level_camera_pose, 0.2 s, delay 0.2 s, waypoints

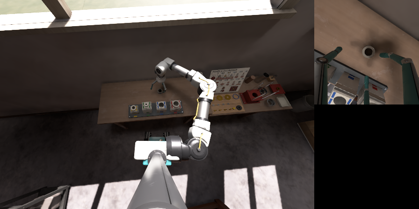R 32 939 542, 0 100 -2, 100 0 9, 122, tips 0 -94 199, 47 27 200, -46 27 200. Base. Camera 1061, 0 93 36, 100 0 0
R508735385500600498600500509122t500500500i500500500m500500500 B500500500

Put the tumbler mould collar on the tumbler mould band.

R507749390499600500599501510122 B500499500
